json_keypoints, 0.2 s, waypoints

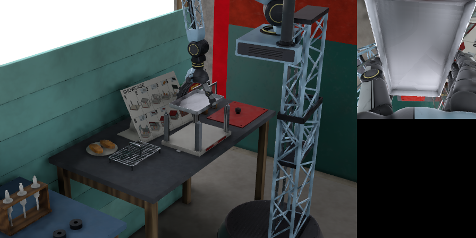R 380 219 229, 0 0 -100, 99 -11 0, 152, tips 0 -98 173, 30 97 174, 0 98 174, -30 97 174. Base. Camera -816 2552 1275, 45 -80 -40, -87 -49 0
{"arm": {"points": [379.3, 218.5, 348.5, 294.3, 228.1, 228.1, 465.5, 209.4, 228.9], "thumb": [0.0, -97.7, 172.8], "index": [30.3, 97.4, 173.9], "middle": [0.0, 97.7, 173.9], "ring": [-30.3, 97.3, 173.6]}, "base": [0.0, 0.0, 0.000]}

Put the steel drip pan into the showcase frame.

{"arm": {"points": [379.0, 214.2, 348.3, 293.8, 223.8, 228.1, 465.0, 204.7, 228.6], "thumb": [0.0, -69.6, 182.9], "index": [30.3, 81.6, 179.9], "middle": [0.0, 83.3, 179.9], "ring": [-30.3, 85.0, 178.6]}}
